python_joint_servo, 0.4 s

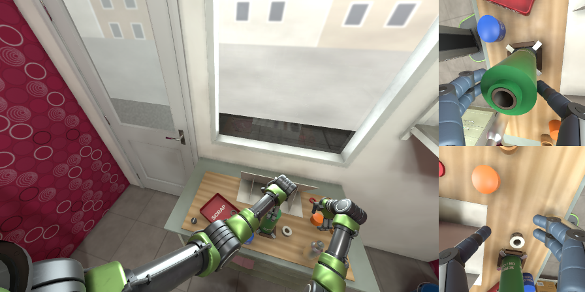R joints 35 10 94 26 -73 139, 514 -471 165, 0 0 -100, -100 -9 0, 62, tips 0 -40 145, 12 39 147, -12 39 147. L joints -46 42 51 -10 -69 -155, 521 -235 196, -24 10 -97, 89 -38 -26, 70, tips 0 42 144, 12 -43 146, -12 -46 147. Torso joints 788. Base. Camera 119 3 982, 75 6 -66, 8 -100 0
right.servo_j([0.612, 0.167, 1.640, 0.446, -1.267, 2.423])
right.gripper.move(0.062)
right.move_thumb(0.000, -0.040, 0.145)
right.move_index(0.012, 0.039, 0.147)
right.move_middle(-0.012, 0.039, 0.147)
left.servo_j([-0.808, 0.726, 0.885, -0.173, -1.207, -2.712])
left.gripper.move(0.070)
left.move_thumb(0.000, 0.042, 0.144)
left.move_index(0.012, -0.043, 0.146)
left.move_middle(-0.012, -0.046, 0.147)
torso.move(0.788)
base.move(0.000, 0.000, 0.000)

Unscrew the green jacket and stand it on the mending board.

right.servo_j([0.613, 0.170, 1.635, 0.447, -1.266, 2.421])
right.gripper.move(0.063)
right.move_index(0.012, 0.040, 0.147)
right.move_middle(-0.012, 0.040, 0.147)
left.servo_j([-0.819, 0.755, 0.832, -0.425, -1.474, -1.818])
left.gripper.move(0.055)
left.move_thumb(0.000, 0.012, 0.138)
left.move_index(0.012, -0.018, 0.142)
left.move_middle(-0.012, -0.018, 0.143)
